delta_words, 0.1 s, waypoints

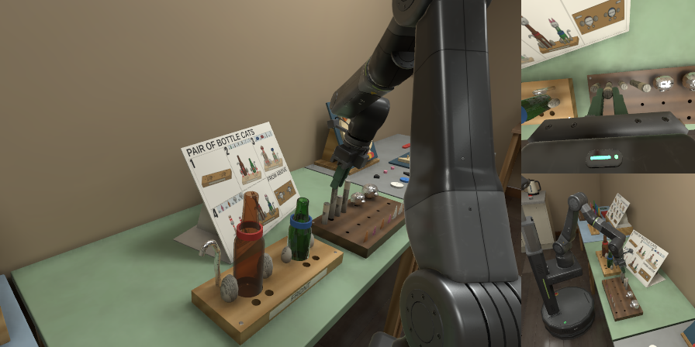R 233 335 844, -20 96 19, 69 0 72, 16. Base. Camera 483, 2 35 94, 100 -5 0

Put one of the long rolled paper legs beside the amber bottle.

R left 23 up 29 near 113 tipaway 0 close 6 B500500500
